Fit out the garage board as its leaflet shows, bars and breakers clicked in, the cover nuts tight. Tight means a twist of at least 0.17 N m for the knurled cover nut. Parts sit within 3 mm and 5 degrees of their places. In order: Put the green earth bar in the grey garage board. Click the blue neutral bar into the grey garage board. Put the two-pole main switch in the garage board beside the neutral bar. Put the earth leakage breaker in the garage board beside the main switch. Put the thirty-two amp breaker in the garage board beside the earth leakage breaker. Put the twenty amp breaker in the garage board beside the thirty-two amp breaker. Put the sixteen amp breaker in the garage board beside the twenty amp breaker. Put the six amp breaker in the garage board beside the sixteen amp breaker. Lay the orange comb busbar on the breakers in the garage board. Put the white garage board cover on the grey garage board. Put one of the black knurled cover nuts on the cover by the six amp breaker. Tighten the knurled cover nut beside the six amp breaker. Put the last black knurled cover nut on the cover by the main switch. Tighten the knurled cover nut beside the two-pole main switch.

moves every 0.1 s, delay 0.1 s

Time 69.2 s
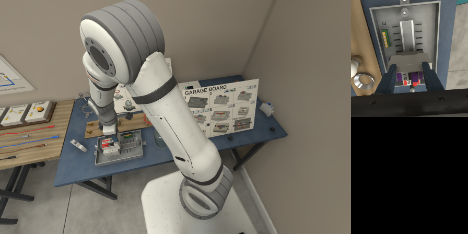C553 R428663340492600497522499402044e479532309 E481553

R500528500
R500521500
R499515500
R499511500
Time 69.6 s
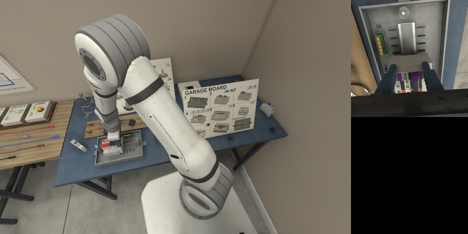C553 R428673340492600497522499402044e473537313 E481553

R500509500
R501509499
R501509499
R501512499500500499500
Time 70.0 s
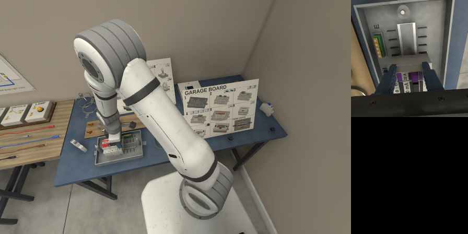C553 R427676340491600498522500402044e471538314 E481553

R500516500
hold
hold
R502507500
